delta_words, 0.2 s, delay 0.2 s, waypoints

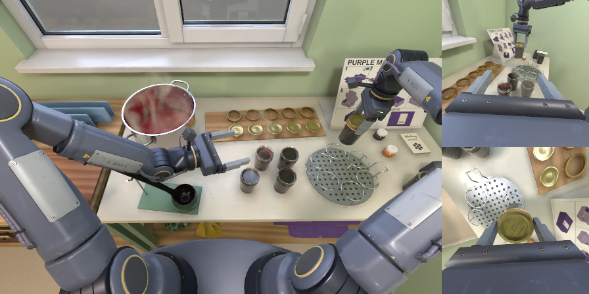R 468 544 488, 0 100 0, 24 0 97, 73. L 47 501 357, 92 15 36, 36 -1 -93, 96. Base. Head 0 54. Camera 756, 0 82 58, 100 0 0

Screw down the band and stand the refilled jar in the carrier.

R left 2 up 2 tipaway 0 close 9 L right 0 tipaway 0 B500501500 E501500
